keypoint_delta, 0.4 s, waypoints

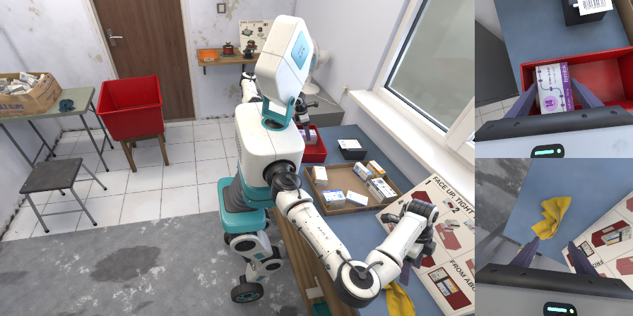R 577 806 323, 22 94 -26, 78 -1 62, 75. L 443 898 1197, 37 93 0, 1 0 -100, 88. Base. Camera 955, 1 68 73, 100 -1 0

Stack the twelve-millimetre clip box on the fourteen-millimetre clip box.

R500500500 L519442479491498482514499497
